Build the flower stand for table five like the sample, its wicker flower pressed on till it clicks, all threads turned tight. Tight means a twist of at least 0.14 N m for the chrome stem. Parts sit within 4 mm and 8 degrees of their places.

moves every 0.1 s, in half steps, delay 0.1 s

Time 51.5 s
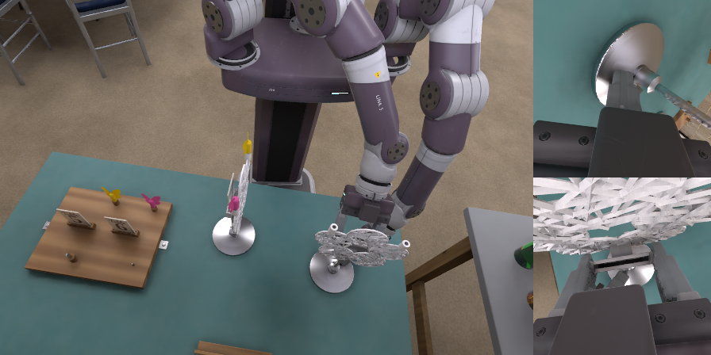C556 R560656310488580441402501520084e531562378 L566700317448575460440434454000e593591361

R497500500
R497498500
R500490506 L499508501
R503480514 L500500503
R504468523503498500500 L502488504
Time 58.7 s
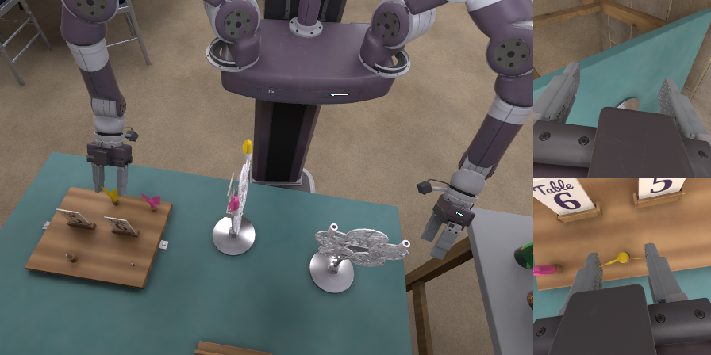C556 R408685354492578438401500512051e427573396 L620682323476577440471436429092e619573376

R501458499499502501500
R505454494497504503500
R518444478496504507500
R531432461495502511500
R548420443493500516500
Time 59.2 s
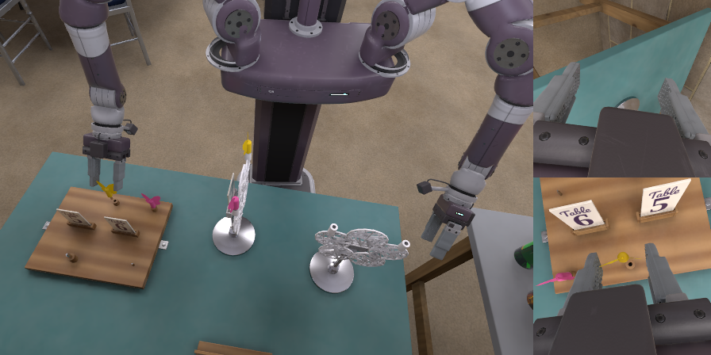C556 R410673351487576436401496515051e432563395 L619682323476577440471436429092e619573376

R563412433492500520500
R571408430491498524500
R573406431489496526500
R573404434487494526500
R575402438484492526500e586450499
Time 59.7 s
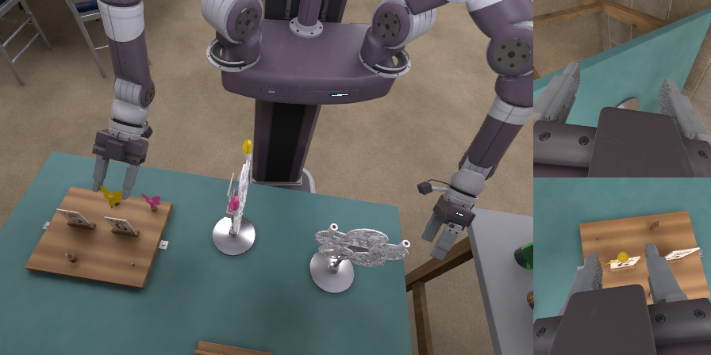C556 R429647332472566430404475515051e461544388 L620682323476577441471436429092e619573376

R578402444481492523500
R579400445482494522500
R582400451484494517500
R585398456483494515500
R588400462483494512500
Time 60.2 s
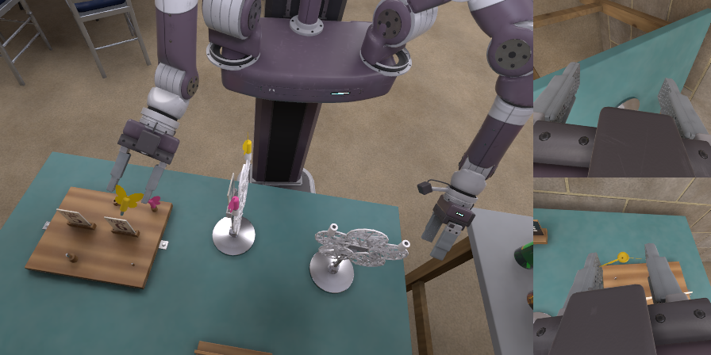C556 R450621318465549420410460516051e481532394 L620683323475577441471436429092e619573375

R591402465485494510500
R597406467486494506500
R604410471486494503500
R611420478487492499500
R618432482490492493500
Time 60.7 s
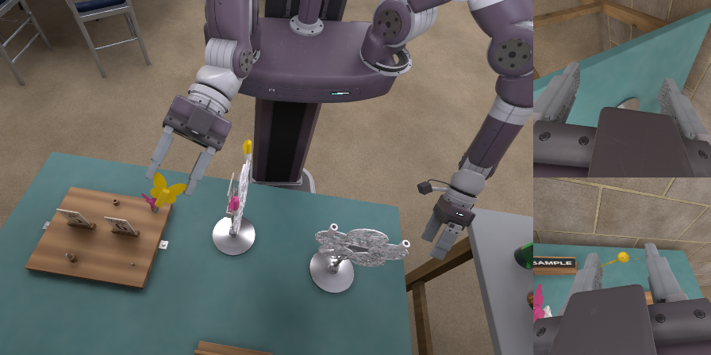C556 R477598311466537413411457517051e490521402 L620682323476577441471436429092e619573375

R625448483495492490500
R631466486501494490500
R634484486507496490500
R637500486511498488500
R637512486515500484500
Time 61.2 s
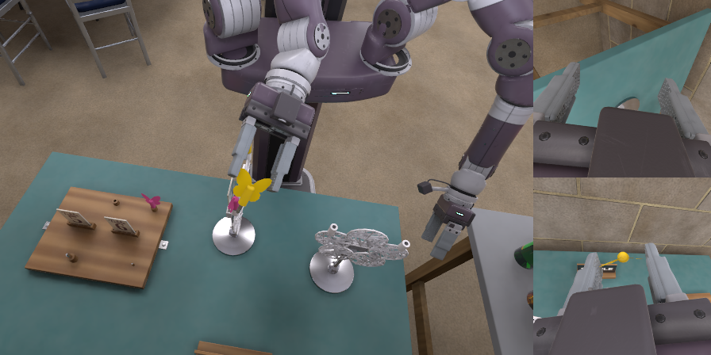C556 R511591307472542414407465513051e500518399 L620682323476577440471436429092e619573375

R637520486518502484500
R635526487521506481500
R634532489522508477500
R634534489522510474500
R634536489523510470500
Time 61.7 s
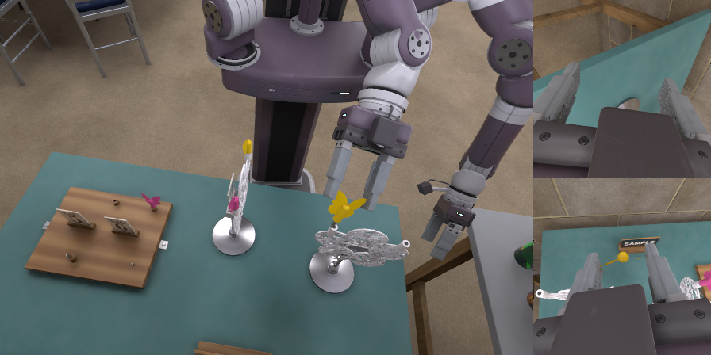C556 R546598304475562425403480515051e519524388 L620682323476577441471436429092e619573375

R630540490524508468500
R620540492524506468500
R593538497522504474500
R562534498516502483500
R530526498511500488500
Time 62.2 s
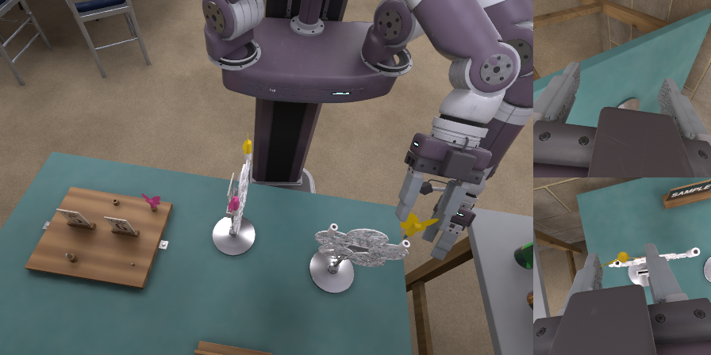C556 R572607303486579440402497519051e531533381 L620683323476577441471436429092e619573376

R510518498505500494500
R500510500503502497500
Re503496494
R497498500
R497498500499498499500
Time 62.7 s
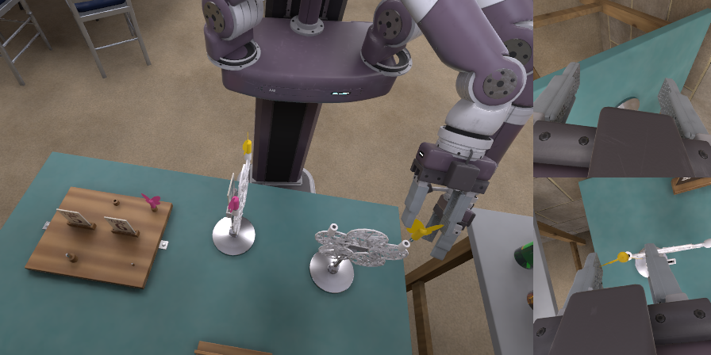C556 R575611303489582444402500520051e533537378 L620682323475577440471436429092e619573376

hold
hold
hold
hold
R496496502
R494496503
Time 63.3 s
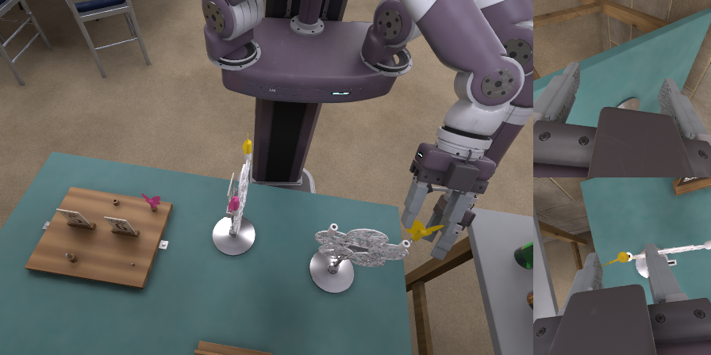C556 R575611303490582443402501519051e533536378 L620682323475577441471436429092e619573375

hold
hold
hold
R496504502501502501500
R493510502503504503500
R494514500503504503500
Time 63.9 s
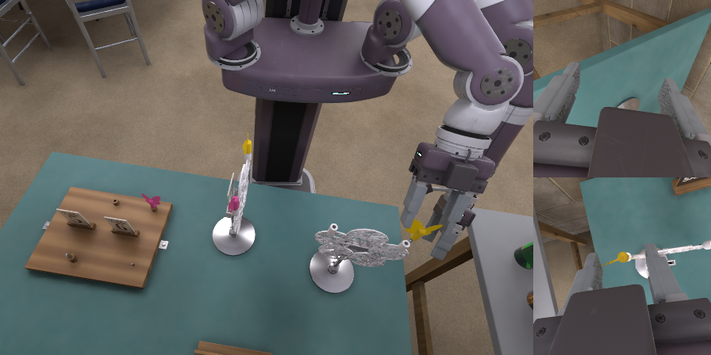C556 R574612303489582444402500520051e533537378 L620682323475577440471436429092e619573375

R497514500
R497514503
R497514503
R497514503
R497512503
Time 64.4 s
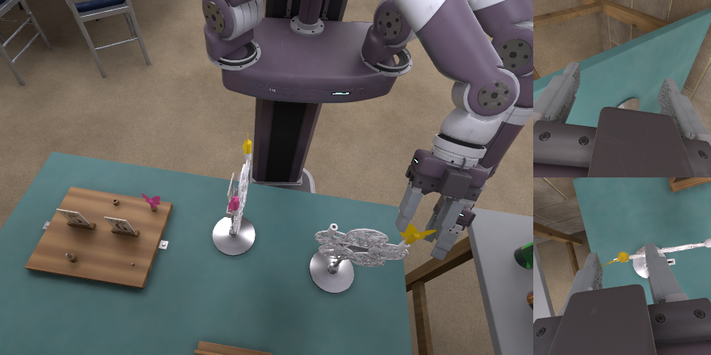C556 R574616303487583445402499521051e535539376 L620682323475577440471436429092e619573376

hold
hold
hold
R497498503500500500517
hold
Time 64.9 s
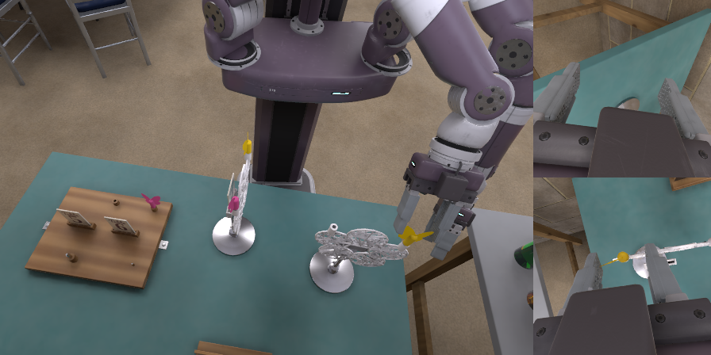C556 R574617303487583445402499521051e535539376 L620682323475577441471436429092e619573376

hold
hold
R499492507
R500480514
R502470521
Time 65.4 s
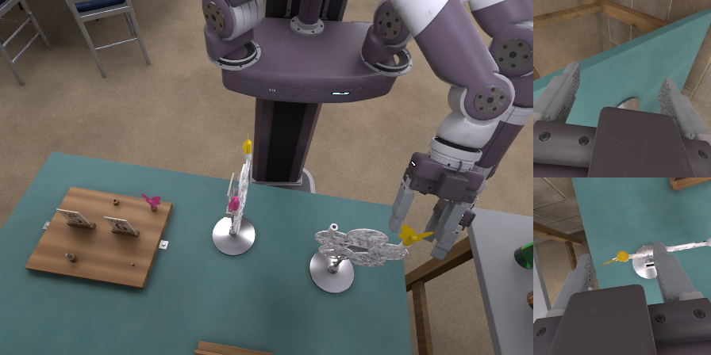C556 R574616304487583445402499521068e534538377 L620683323475577441471436429092e619573376

R501462525497498500500
R498468523
R495478514497498503500
R483486509497498506500
R469486507495496509500
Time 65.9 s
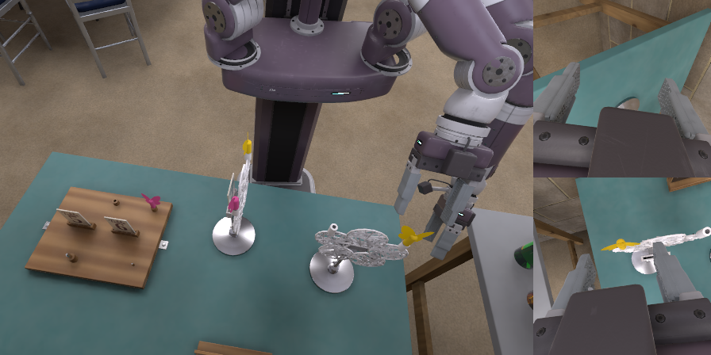C556 R574609308487581443402498520068e532534381 L620682323475577440471436429092e619573375

R437482506489494517500
R397476507482492527500
R370472507478490535500
R360470506478490535500
R360470506480490533500
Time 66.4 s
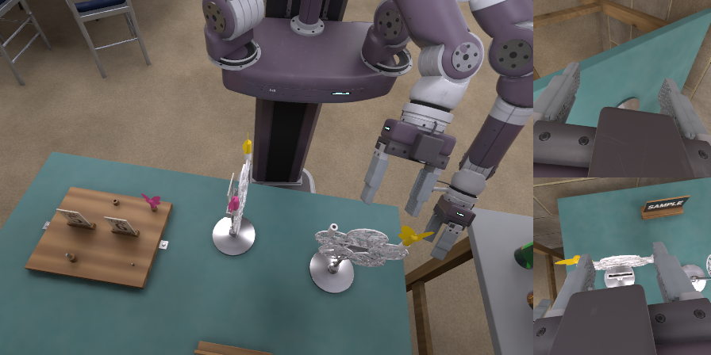C556 R552604309476569432403480514068e521525388 L620682323475576440471436429092e619573375

R364468507480490530500
R366464508481490526500
R364462510482492522500
R364464510482496519500
R364468510482498516500
